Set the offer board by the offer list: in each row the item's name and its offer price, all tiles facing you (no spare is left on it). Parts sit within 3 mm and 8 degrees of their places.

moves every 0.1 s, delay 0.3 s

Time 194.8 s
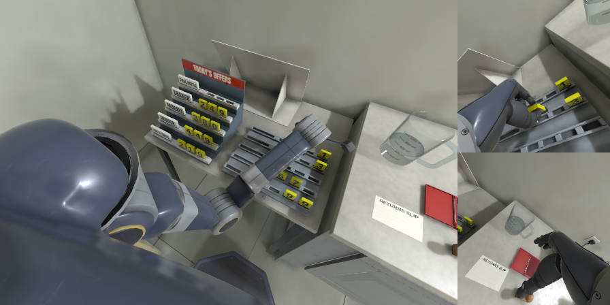C556 R636583286500600500553500585096t515488623i521606624m504606625r487607622l472604602e619582205 L563634353502600503455504411000t515465624i516445626m506456567r490460559l479460553e492618288 E532556

L455481529
L455481528
L455481529m500499499r499499499l500499500
L456480529
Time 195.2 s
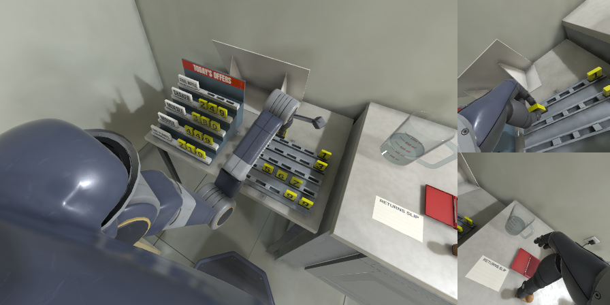C556 R636583286500600500553500585096t515488623i521606624m504606625r487607622l472604602e619583205 L544626365502600503455503411000t515465624i516445626m506456564r490459557l478459551e489618291 E532556

L455481529
L456481529
L456481530
L457480530
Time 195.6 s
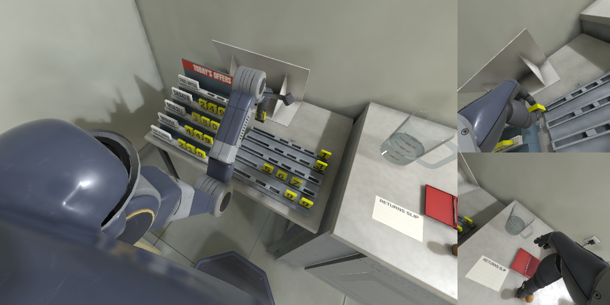C556 R636583286500600500553500585096t515488623i521606624m504606625r487607622l472604602e619583205 L525618378502600503455504411000t515465624i516445626m506455563r490458556l478458551e488615300 E532556

L457481530
L457481531
L458482532
L458483532
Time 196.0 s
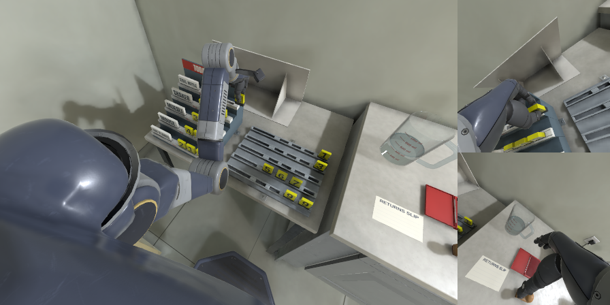C556 R636583286500600500553500585096t515488623i521606624m504606625r487607622l472604602e619583205 L507610391502600503455503411000t515465624i516445626m506455563r490458556l478458551e485608312 E532556

L462494528
L470511521
L482522513
L492524505
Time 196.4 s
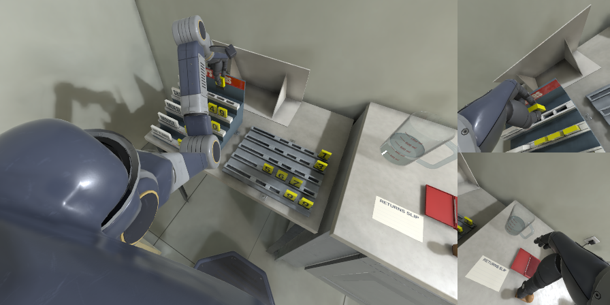C556 R636583286500600500553500585096t515488623i521606624m504606625r487607622l472604602e619583205 L489602406502600503455503411000t515465624i516445626m506455563r490458556l478458551e479599324 E532556

L497520500
L500514499
L500508499
hold
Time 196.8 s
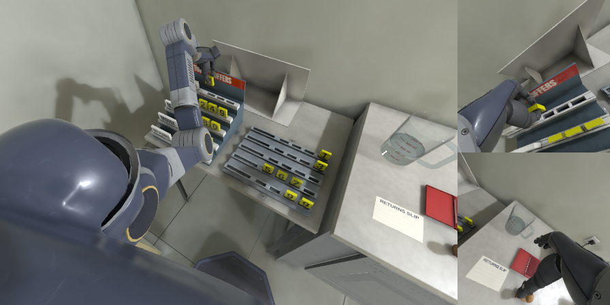C556 R636583286500600500553500585096t515488623i521606624m504606625r487607622l472604602e619583205 L482612410502600502455503411000t515465624i516445626m506455563r490458556l478458551e476602322 E532556

hold
hold
hold
hold
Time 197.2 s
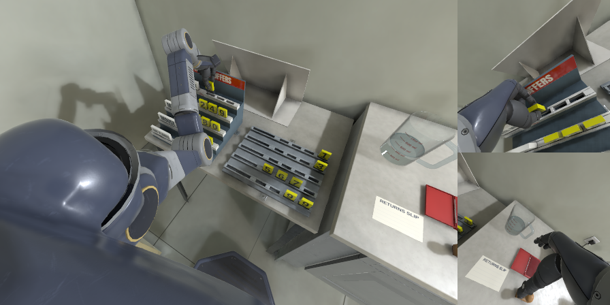C556 R636583286500600500553500585096t515488623i521606624m504606625r487607622l472604602e619583205 L482615411502600503455503411000t515465624i516445626m506455563r490458556l478458551e476603321 E532556

L500499499
hold
L500499499
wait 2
L500502499497499502500
L500505500494498505500
L500507500
L499508499
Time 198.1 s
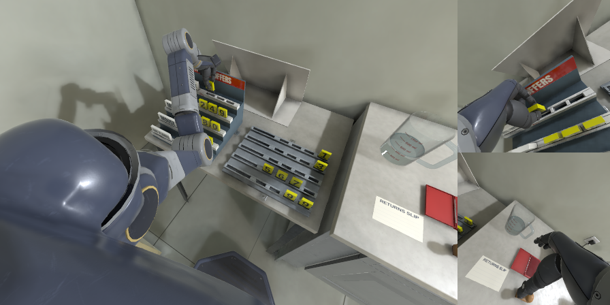C556 R636583286500600500553500585096t515488623i521606624m504606625r487607622l472604602e619583205 L483615410501600501456501410000t515465624i516445626m506455563r490458556l478458551e476602322 E532556

L499509499t502488496i502511496r500499499
L499508499500500500500
L499506499
L499504499
